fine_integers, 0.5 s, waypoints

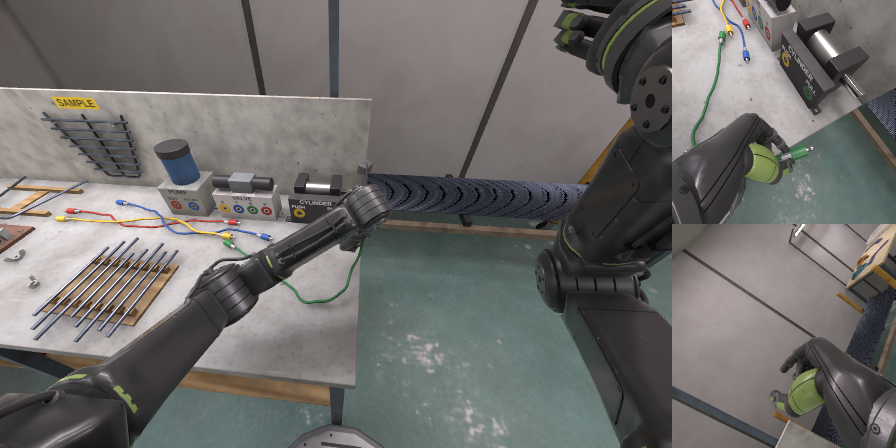R 493 -183 561, 84 52 13, 52 -85 2, 18, tips 15 24 124, 15 70 125, 6 44 75, -10 40 66, -21 39 59. L 560 -21 89, 43 -50 -75, -18 -86 47, 0, tips 16 -36 124, 16 -59 125, 7 -44 66, -10 -42 58, -21 -41 53. Base. Camera 106 8 552, 72 7 -69, 10 -99 0
49278,-18293,56129,-17708,-5225,-20328,1806,1540,2362,12391,1540,6984,12531,582,4351,7456,-984,4012,6630,-2096,3917,5929,56030,-2112,8918,25344,-838,6511,33,1573,-3614,12427,1589,-5892,12538,654,-4402,6558,-1008,-4214,5819,-2126,-4052,5270,0,0,0

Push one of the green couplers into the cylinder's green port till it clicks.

49287,-18289,56121,-17707,-5232,-20339,1781,1552,2337,12393,1504,6993,12497,565,4307,7449,-910,4017,6602,-2151,3914,5889,60112,6603,5570,25616,1500,6209,0,1602,-4264,12236,1691,-5224,12335,647,-4403,6529,-1014,-4221,5780,-2084,-4056,5271,2,-7,-1
